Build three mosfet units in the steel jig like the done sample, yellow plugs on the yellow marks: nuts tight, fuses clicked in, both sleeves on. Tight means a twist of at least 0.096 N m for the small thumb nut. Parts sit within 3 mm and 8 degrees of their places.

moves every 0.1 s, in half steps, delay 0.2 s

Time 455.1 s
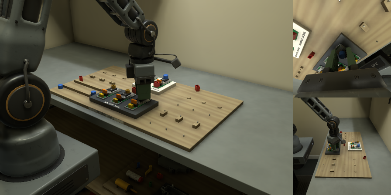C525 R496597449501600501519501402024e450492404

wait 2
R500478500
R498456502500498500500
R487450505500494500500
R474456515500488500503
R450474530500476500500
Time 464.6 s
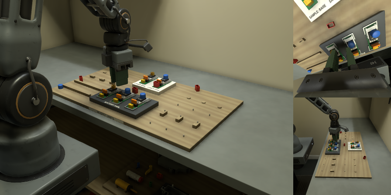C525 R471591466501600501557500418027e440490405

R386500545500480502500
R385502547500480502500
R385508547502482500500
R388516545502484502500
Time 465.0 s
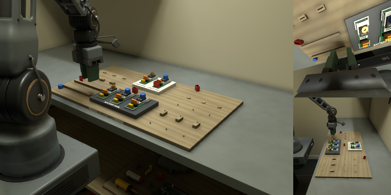C525 R448591474501600501567500426027e436490407

R397526541500486502500
R412534536500490502500
R439528526500494502500
R464520515502496500500
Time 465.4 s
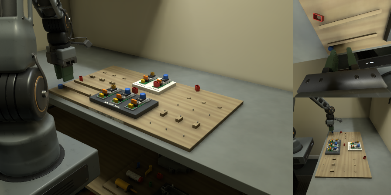C525 R423597484501600501576500435027e428494417

R484510507502498500500
hold
hold
hold
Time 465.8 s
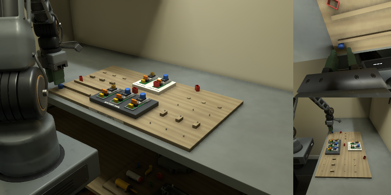C525 R418599486501600501577500436027e426496420

R500500500
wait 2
R500508500
R500518500
R500520500
R502516500
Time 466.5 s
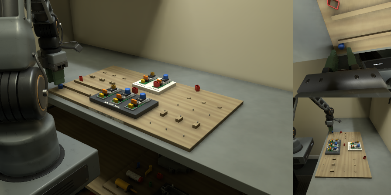C525 R418600486500600501577501436027e426496421

R502510500
R500506500
hold
hold
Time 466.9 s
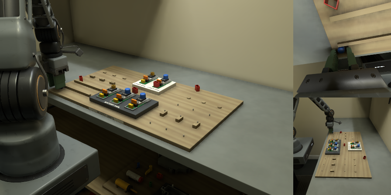C525 R418604486500600501577501436027e426497423

R500500500500500500493
hold
hold
hold
R500498500500500500493
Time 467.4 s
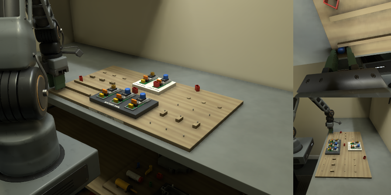C525 R418604486500600501577501436021e426497423

hold
R500500500500500500493
hold
hold
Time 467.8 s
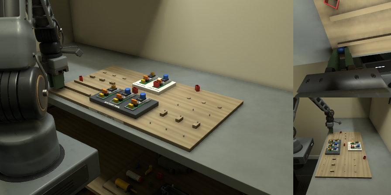C525 R418604486500600501577501436017e426497423

hold
R500478498
R502456498
R513442495500504500500
R531442488500510498500
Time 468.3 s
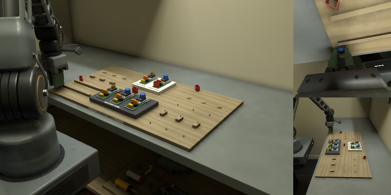C525 R418599486500600502577501436017e426495420

R560462476504518493500
R587488466504526491500
R598500464504530491500
R603500461505532489500
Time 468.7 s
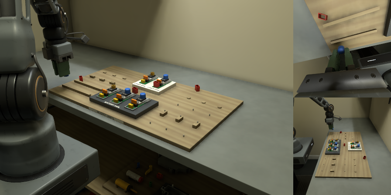C525 R430591481504600503568500427017e430491411

R605500459507534487500
R603500461506536489500
R592500465506534489500
R578500470506528491500
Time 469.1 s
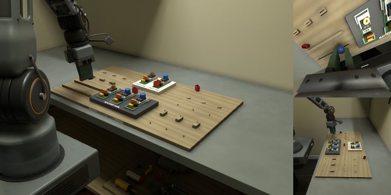C525 R453591473513599506547499412017e434489404

R556500477506520493500
R536502487505514495500
R517508496
R504512501
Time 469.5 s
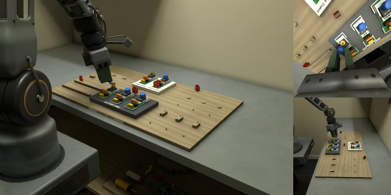C525 R466591468519598507532501405017e436489401

R500508500
hold
hold
hold
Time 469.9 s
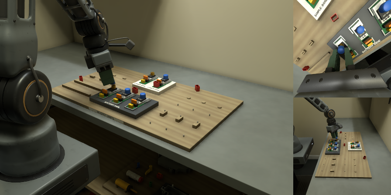C525 R467593468519598508531501405017e436489402

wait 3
R500508500
R502514500
R503510503
R506502501500500502500
R504500501495500511500
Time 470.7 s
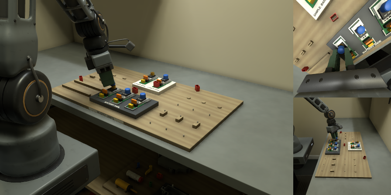C525 R467594468519598508531501405017e437490404

R502500500491500523500
R500500502493500525500
R500502500496500520500
R500506500497500512500
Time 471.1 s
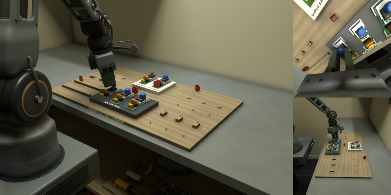C525 R468594468508600503531501405017e440490406

R498510500
hold
R500502500
hold
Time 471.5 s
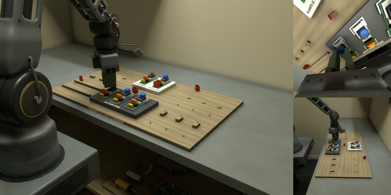C525 R468596468501600502531501405017e441491408

hold
R500500500500500500510
R500500500500500500507
hold
hold
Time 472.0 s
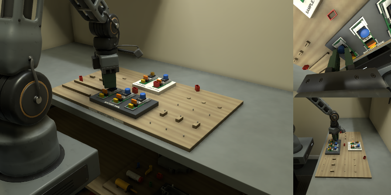C525 R468596468501600502531501405017e441491408

hold
hold
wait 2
R500478498
R506462501500496500500
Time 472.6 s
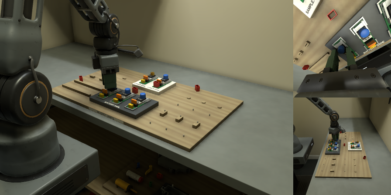C525 R468596468501600502531501405024e441491408

R540480513500474500500
R576512527498454500503
R585532531498448500500
R574534526500452500500
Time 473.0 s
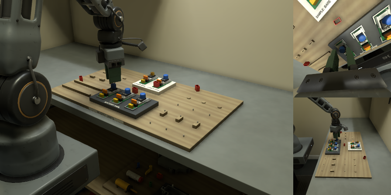C525 R476593471501600501548501412024e444492410

R544528514500470500500
R513520505
R500510500
hold
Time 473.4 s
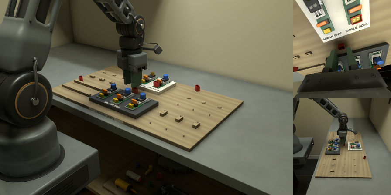C525 R487599475500600501567500426027e451497417

R500500500
hold
hold
hold
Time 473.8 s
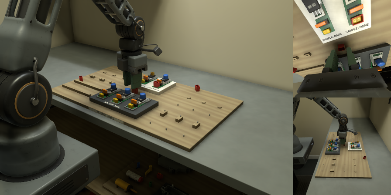C525 R487599475501600501567500426027e451497417

R500508500
R500516500500502500500
R500518500
R500516500
R500512500
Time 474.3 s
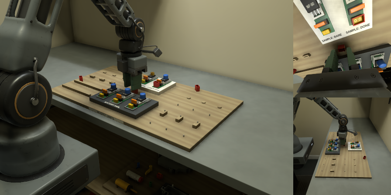C525 R487601475501600501566500425027e452498419

R500506500
R500502500
R500500500500500500495
hold
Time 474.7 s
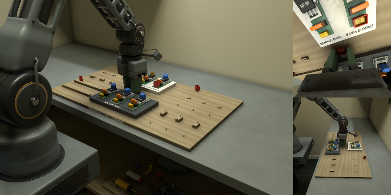C525 R487604475501600501566500425027e452499420

R500500500500500500495
R500500500500500500495
hold
R500500500500500500495
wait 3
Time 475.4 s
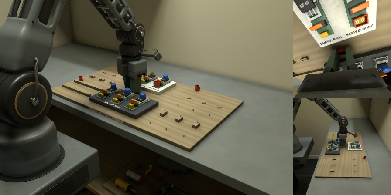C525 R487604475501600501566500425022e452499420

R500500500500500500495
hold
hold
R500500500500500500495
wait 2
R500478500500500500504
R498456498
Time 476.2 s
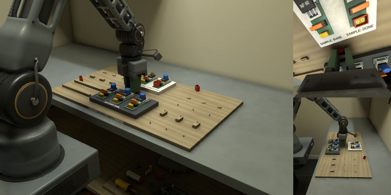C525 R487604475501600501566500425018e452499420

R493442484500498500500
R485440466500494500500
R469458434500488500500
R456482409500484500500
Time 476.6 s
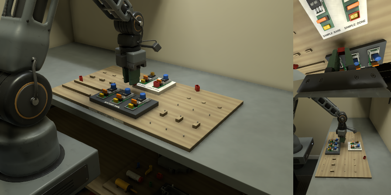C525 R485592471501600501568500426018e447494412

R455494406500484500500
R459502417498486500500
R470514440498490502500
R483524464500494502500
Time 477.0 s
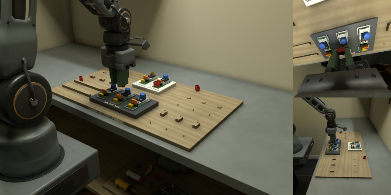C525 R476590452501600502576500435018e438488395

R493524484500496500500
R499518496
hold
R500502500
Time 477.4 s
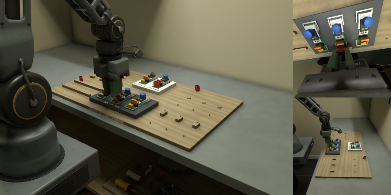C525 R473594447501600501578500438018e437488394

hold
hold
hold
R500504500
R500508500
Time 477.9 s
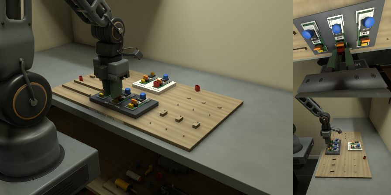C525 R473595447501600501578500437018e437488394

R500510500
R500508500
R500510500
R500512500
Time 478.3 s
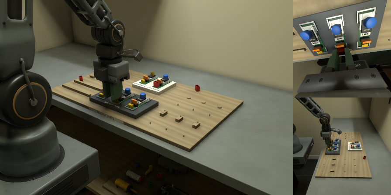C525 R473597447501600501578500437018e438488396

R500512500
R500508500
R500504500
hold
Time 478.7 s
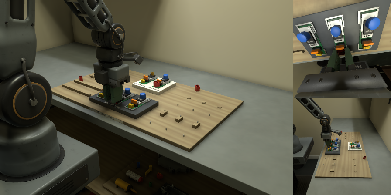C525 R473599447501600501578500437018e439488397

hold
R500502500500500500510
R500502500500500500506
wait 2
R500500500
hold
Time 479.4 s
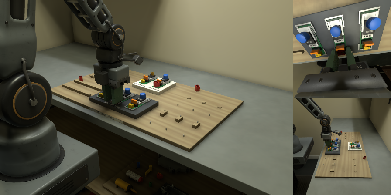C525 R473599447501600501578500437024e439488398

hold
hold
R500478500
R502460500
R513466505500506500500
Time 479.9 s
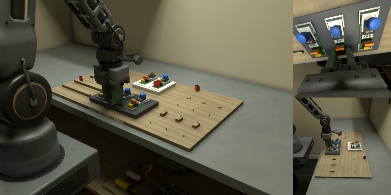C525 R473597447501600501578500437024e438488396

R530480515500512500503
R556492526500520500500
R578498537500530500500
R593500543500534500500
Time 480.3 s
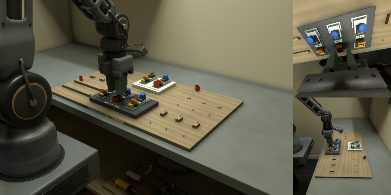C525 R480592450501600501572500431024e440488397

R597500544500532500500
R595500545500530500500
R597500546500530500500
R597500546500530498500
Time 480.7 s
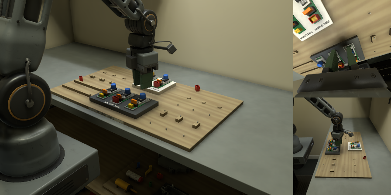C525 R501592460500600501553501415027e453494408

R597502546500528498500
R597506546500526500500
R595510545500526500500
R585522541500524498500
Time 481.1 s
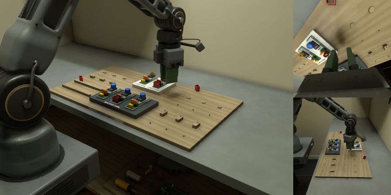C525 R522592470500600500533500406027e467504418

R572532534500520498500
R552528524502512498500
R532518515502508498500
R513508507
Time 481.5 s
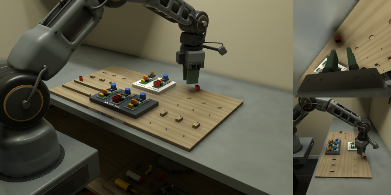C525 R538598477500600501519501402027e478518425

R503504503
hold
hold
hold
R500508500
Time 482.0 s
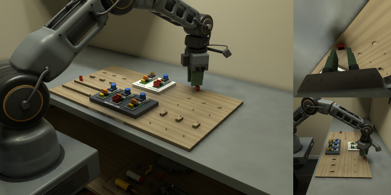C525 R540599478501600501517501402027e479520426

R500518502
R500520502
R500516500
R500510500
R500506500
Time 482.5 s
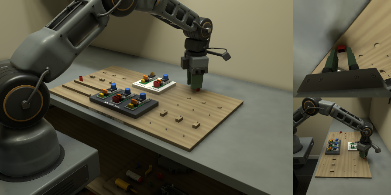C525 R540602479501600501517501402027e480521427

hold
hold
R500500500500500500495
hold
R500500500500500500495
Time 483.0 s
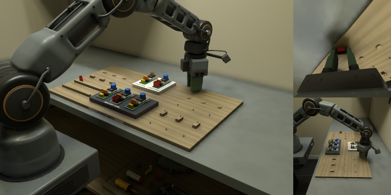C525 R540604479501600501517501402027e480521427

hold
R500500500500500500495
hold
R500500500500500500495
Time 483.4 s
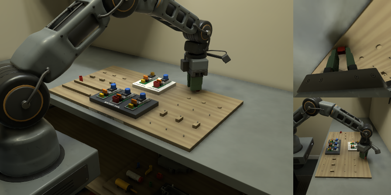C525 R540604479501600501517501402018e480521427

hold
R500500500500500500495
hold
R500500500500500500504
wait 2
R500478500
R498456498
R488440489500494500500
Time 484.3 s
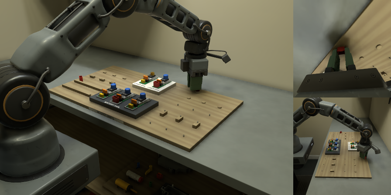C525 R540603479501600501517501402018e479521426

R472440478500488502500
R445458459500480500500
R423480442500472500500
R410494433498468500500
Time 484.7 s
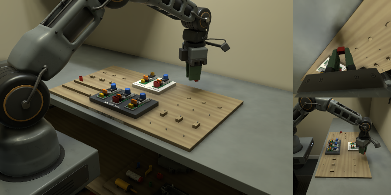C525 R535591475501600502524501403018e473510421

R407500429498466502500
R405500428500464502500
R405500428500464500500
R405500430500464500500
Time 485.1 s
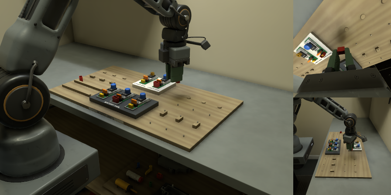C525 R516590460501600501547501412018e458496409

R407500431500466502500
R416500437498468502500
R430504446498472502500
R451514463500480502500
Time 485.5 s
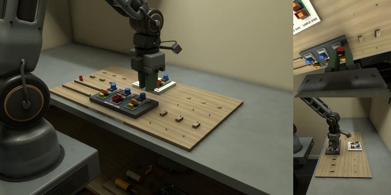C525 R495590444501600502568501427018e443489396

R470522477500488500500
R486522491500494500500
R496518499
hold
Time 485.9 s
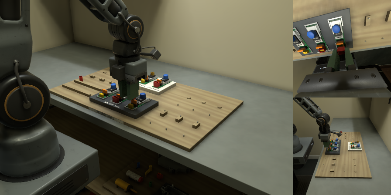C525 R486593437501600502578500437018e438488392

hold
hold
R500500500
hold
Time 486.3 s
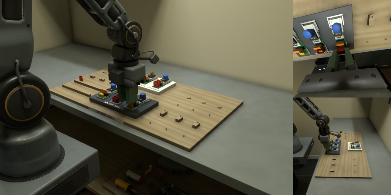C525 R485595437501600502578501437018e439488393

hold
R500504500
R500508500
R500510500
R500508500
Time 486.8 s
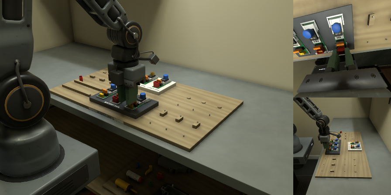C525 R485596437501600502578501437018e440488393

R500510500
R500512500
R500512500
R500508500
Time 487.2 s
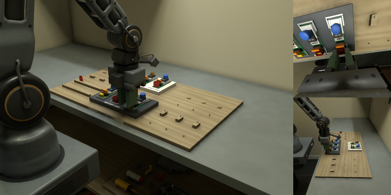C525 R485598437501600502578501437018e441488395

R500504500
hold
hold
R500502500500500500510
R500502500500500500506
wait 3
